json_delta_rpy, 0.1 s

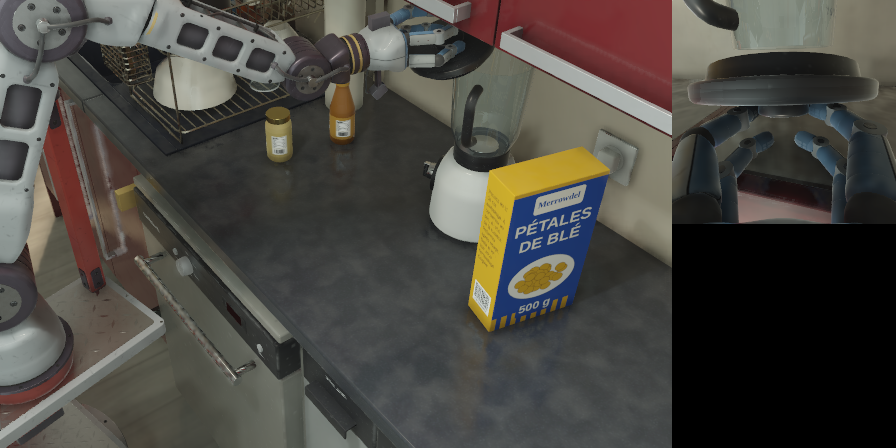R 601 687 1336, 42 91 6, -91 42 0, 45, tips 18 -30 147, 18 31 146, -18 19 145, -18 -19 145. Base. Camera 1215 -286 1877, -50 58 -64, 75 66 0

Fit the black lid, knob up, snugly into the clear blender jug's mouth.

{"arm": {"position": {"x": 2.4, "y": 4.9, "z": 1.7}, "rotation": {"roll": 1.0, "pitch": -0.4, "yaw": 0.0}, "grip": 0.24}}
